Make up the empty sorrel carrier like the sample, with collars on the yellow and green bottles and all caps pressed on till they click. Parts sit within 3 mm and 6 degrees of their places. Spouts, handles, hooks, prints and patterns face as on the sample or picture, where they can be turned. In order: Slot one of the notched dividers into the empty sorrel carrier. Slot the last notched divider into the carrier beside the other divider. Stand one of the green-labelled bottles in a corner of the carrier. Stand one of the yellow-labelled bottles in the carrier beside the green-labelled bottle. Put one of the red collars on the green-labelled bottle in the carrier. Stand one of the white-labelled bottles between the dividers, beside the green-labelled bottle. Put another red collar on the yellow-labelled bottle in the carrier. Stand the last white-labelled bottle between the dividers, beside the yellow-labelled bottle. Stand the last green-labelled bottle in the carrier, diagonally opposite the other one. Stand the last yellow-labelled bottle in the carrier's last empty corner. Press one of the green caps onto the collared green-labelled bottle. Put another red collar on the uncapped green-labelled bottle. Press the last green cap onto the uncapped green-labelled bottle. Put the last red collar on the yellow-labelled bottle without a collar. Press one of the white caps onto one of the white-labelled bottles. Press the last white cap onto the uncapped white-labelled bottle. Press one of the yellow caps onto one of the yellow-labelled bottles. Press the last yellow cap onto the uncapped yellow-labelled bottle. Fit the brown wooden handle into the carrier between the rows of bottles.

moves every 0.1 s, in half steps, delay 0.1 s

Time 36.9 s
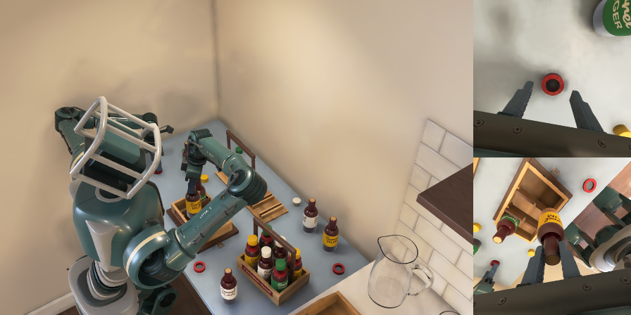C541 R457802558479598500490498401023e503734493 L413850642501600500544499410061e342779625

R457520584502512498500
R466516567502510498500
R478510547502506500500
R492504525
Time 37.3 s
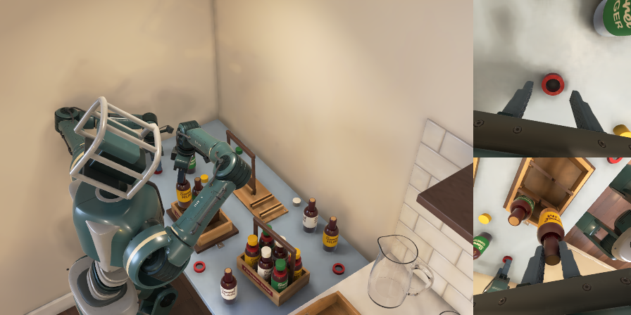C541 R447807575480598502482499402023e493737509 L413850642501600500544499410061e342779625

hold
hold
hold
hold
R502508500500502500500 L500516500
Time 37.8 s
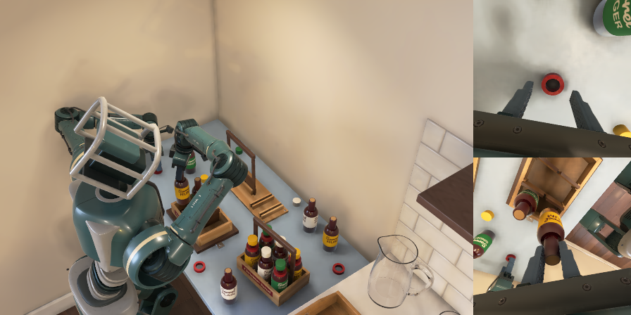C541 R446808578480598503481499402023e492738511 L413850642501600500544499410061e342779625

R502522500 L500532498
R502536500500502500500 L500532498
R500542500 L500522498500500500489
R500548500 L500516500
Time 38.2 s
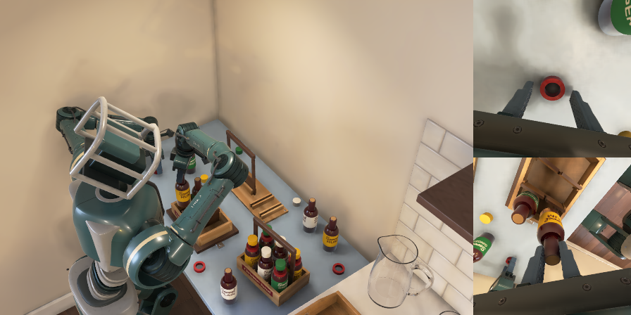C541 R446812578480598503480499402023e492740512 L414855642501600500544499410061e343779626

R500550500e500516512 L500514500500500500481
R500544500
R500536498 L500502500
R500526498 L500502500500500500497
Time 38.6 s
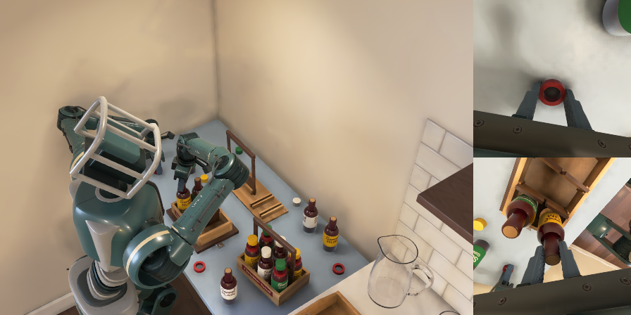C541 R446823578480598504479499402023e493744515 L414858642501600500544499410038e344778626

R500514500
R500506500
hold
hold
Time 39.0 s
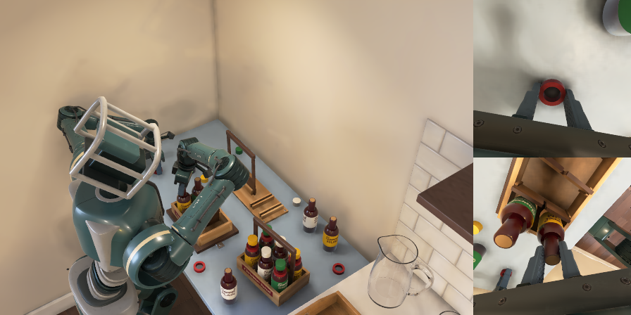C541 R446827578480598504479499402023e493746516 L414858642501600500544499410038e344778626

R500500500500500500513
R500500502
hold
R500498500
